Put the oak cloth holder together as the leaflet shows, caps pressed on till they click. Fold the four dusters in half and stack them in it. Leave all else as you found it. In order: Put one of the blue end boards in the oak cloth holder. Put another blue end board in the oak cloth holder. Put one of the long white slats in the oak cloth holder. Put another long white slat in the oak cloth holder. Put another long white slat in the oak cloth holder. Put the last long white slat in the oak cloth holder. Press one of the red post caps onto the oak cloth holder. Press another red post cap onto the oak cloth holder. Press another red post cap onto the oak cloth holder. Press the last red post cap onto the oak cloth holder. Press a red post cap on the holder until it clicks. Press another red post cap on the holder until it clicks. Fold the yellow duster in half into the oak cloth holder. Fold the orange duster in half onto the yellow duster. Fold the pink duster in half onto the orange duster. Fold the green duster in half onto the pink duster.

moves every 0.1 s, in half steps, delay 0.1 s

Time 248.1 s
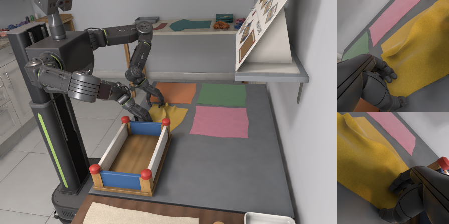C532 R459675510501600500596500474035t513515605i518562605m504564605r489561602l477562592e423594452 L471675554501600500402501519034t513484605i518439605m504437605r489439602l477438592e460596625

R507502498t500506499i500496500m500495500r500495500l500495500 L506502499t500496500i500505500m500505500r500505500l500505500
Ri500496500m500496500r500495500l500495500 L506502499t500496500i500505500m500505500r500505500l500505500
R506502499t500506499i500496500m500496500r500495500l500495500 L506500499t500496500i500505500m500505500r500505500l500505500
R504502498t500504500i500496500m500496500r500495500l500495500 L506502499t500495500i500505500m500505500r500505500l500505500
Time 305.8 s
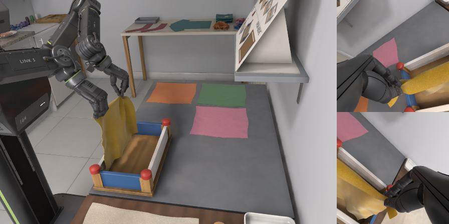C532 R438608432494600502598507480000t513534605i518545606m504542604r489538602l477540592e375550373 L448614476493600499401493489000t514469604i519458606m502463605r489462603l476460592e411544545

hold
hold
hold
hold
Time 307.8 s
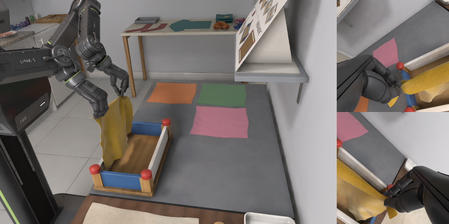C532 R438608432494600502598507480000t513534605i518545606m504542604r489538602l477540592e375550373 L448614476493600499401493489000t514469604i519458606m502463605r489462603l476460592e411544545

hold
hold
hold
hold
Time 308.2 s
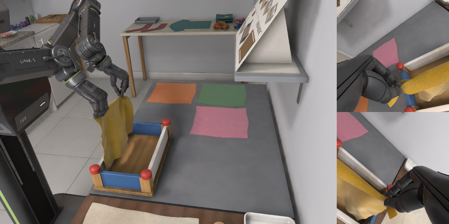C532 R438608432494600502598507480000t513534605i518545606m504542604r489538602l477540592e375550373 L448614476493600499401493489000t514469604i519458606m502463605r489462603l476460592e411544545

hold
hold
hold
hold
hold
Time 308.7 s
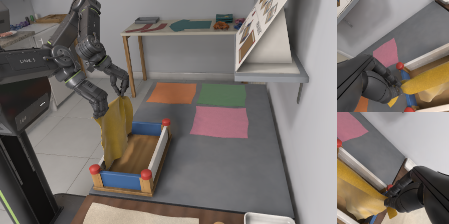C532 R438608432494600502598507480000t513534605i518545606m504542604r489538602l477540592e375550373 L448614476493600499401493489000t514469604i519458606m502463605r489462603l476460592e411544545

hold
hold
R497502500500498500500 L493502502
R494508501500496500500 L489504504
R493514502500492500500 L483508505
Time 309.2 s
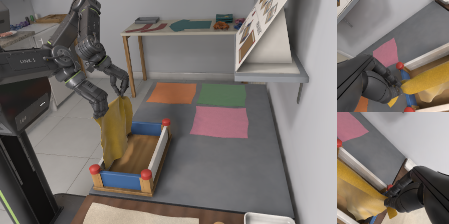C532 R438608432494600502598507481000t513534605i518545606m504542604r489538602l477540592e375550373 L447614477493600499401493489000t514469604i519458606m502463605r489462603l476460592e411544545

R492518501500490500500 L479512504
R493520502500490500500 L478514505
R494520501 L479516504
R497518500500496500500 L485518503
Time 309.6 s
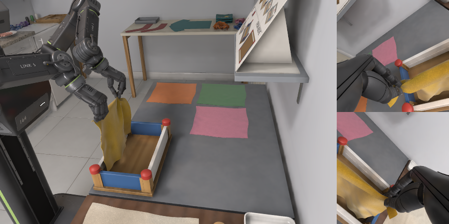C532 R437612432493600501599507486000t513534605i518545606m504542604r489538602l477540592e376551372 L444616477493600499401493489000t514469604i519458606m502463605r489462603l476460592e410544545

R500518500 L494520501
R506516499498502499500 L506518499502502501500
R511516499 L514516498501504498500
R515514497500504497500 L520512498501506498500
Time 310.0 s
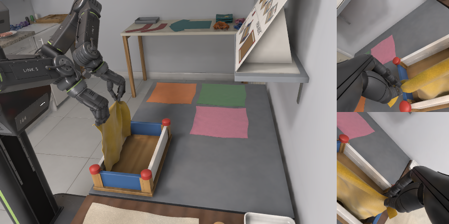C532 R438615432493600501599507487000t513534605i518545606m504542604r489538602l477540592e377553372 L443620477493600499401493489000t514469604i519458606m502463605r489462603l476460592e412545545

R515514497500504497500e509500508 L521512496500506497500
R517516495500504497500 L522514498500506497500
R519518495498504496500 L524516496501508496500
R519520495499504494500 L527518496501508496500
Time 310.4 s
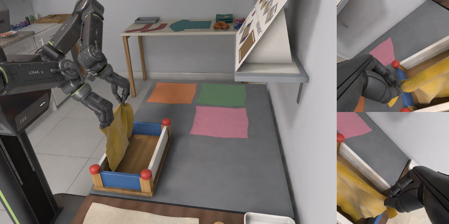C532 R441618431495600501599505484000t513534605i518545606m504542604r489538602l477540592e379553373 L448622476494600500400494493000t514469604i519458606m502463605r489462603l476460592e414547544

R521522496499504494500 L528518494499508494500e513512493
R521522496499504494500 L529518495499508494500e513512493
R519522495 L527520496499508494500e513514493
R518518497500504497500 L525518494499508494500e517520498
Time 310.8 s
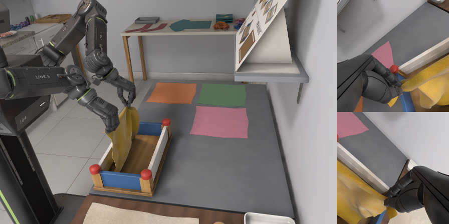C532 R446622430498600500598502482000t513534605i518545606m504542604r489538602l477540592e382555374 L453626475497600500400497499000t514469604i519458606m502463605r489462603l476460592e416549543

R517516495500504497500 L521516496e519524502
R512512497 L515512497500506497500e518524507
R507508498500502497500 L511506499e515522507
L506502499
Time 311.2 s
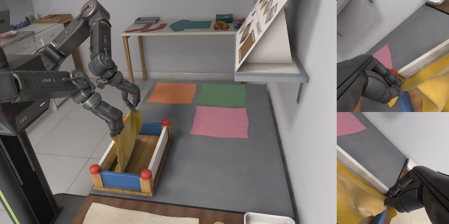C532 R449625430499600500598501480000t513534605i518545606m504542604r489538602l477540592e384557375 L457629474499600500400499502000t514469604i519458606m502463605r489462603l476460592e419553543

R500500500500500497500
hold
hold
hold
hold
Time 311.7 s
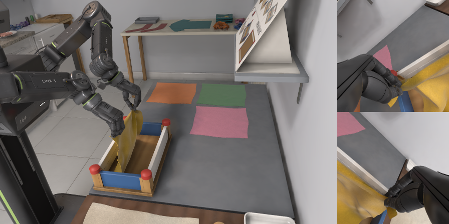C532 R449626429500600500598500480000t513534605i518545606m504542604r489538602l477540592e385557375 L458629474499600500400499503000t514469604i519458606m502463605r489462603l476460592e420554543

R497498500
R500500500 L500500500
R503504500 L504500501498502499500
R508510499 L513502500
R512516497 L520502498501504498500
R518520497 L524504496501506498500
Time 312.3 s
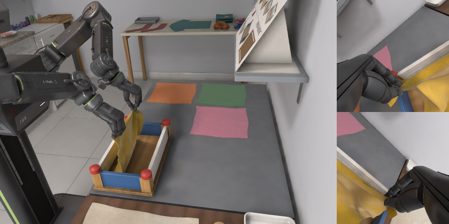C532 R450626429500600500598500480000t513534605i518545606m504542604r489538602l477540592e385557375 L459629474500600500400500504000t514469604i519458606m502463605r489462603l476460592e420555544

R518520497500502500500 L524504496e512520502
R519520495 L524508496498506499500e515526504
R518522497 L524510499e516530505
R521522496 L522516498498506499500e517530501
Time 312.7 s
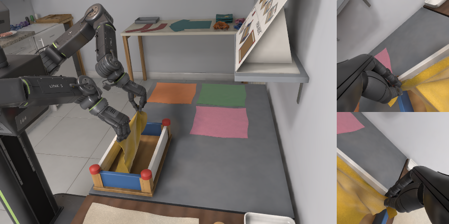C532 R454630429500600500598500479000t513534605i518545606m504542604r489538602l477540592e388560376 L464631473500600500400500507000t514469604i519458606m502463605r489462603l476460592e422558543

R521522496 L522520498
R522524495 L521522496500504500500
R522524495 L521522496500504500500
R522524495 L521522496500506500500
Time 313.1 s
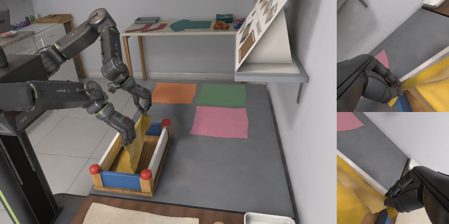C532 R458635428500600500598500479000t513534605i518545606m504542604r489538602l477540592e391563377 L468634473500600500400500510000t514469604i519458606m502463605r489462603l476460592e425562543

R522522495 L521522496
R521522496 L518520497500504497500
R518520497 L515518497500504497500
R514516496 L512514497
